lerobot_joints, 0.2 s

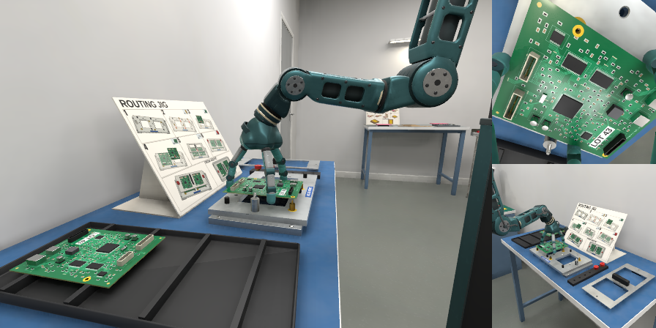R joints -6 2 97 -11 -60 -163, 462 21 55, 1 0 -100, -99 15 -1, 146, tips 0 -78 154, 73 42 152, -71 41 153. Torso joints 833. Base. Camera 400 604 232, 16 -97 -21, -99 -16 -2
{"j1.pos": -5.9, "j2.pos": 2.1, "j3.pos": 97.2, "j4.pos": -11.0, "j5.pos": -60.1, "j6.pos": -163.1, "grip.pos": 99, "thumb_x.pos": 0.0, "thumb_y.pos": -77.8, "thumb_z.pos": 154.1, "index_x.pos": 72.9, "index_y.pos": 42.1, "index_z.pos": 152.0, "middle_x.pos": -70.8, "middle_y.pos": 40.9, "middle_z.pos": 153.0, "t1.pos": 833.0, "forward.pos": 0.0, "left.pos": 0.0, "turn_left.pos": 0.0}

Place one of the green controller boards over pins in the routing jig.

{"j1.pos": -5.8, "j2.pos": 2.1, "j3.pos": 96.7, "j4.pos": -10.9, "j5.pos": -59.7, "j6.pos": -163.1, "grip.pos": 89, "thumb_x.pos": 0.0, "thumb_y.pos": -72.9, "thumb_z.pos": 155.3, "index_x.pos": 53.8, "index_y.pos": 35.1, "index_z.pos": 157.0, "middle_x.pos": -49.8, "middle_y.pos": 33.8, "middle_z.pos": 158.0, "t1.pos": 833.0, "forward.pos": 0.0, "left.pos": 0.0, "turn_left.pos": 0.0}
